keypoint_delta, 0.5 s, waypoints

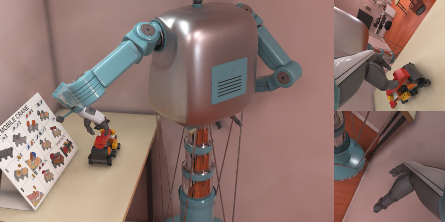R 298 994 1808, 41 91 -5, -78 38 51, 96, tips 15 -12 123, 21 106 124, 4 106 125. L -280 842 1479, 6 95 32, -99 1 15, 23, tips 15 -20 124, 15 -74 125, 6 -43 74. Base. Camera 982, 0 45 89, 100 1 0

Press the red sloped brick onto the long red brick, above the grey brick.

R500500500t500500500i500500500 L506494531513511443467512450t500485500i501516500m500500500 B500500500
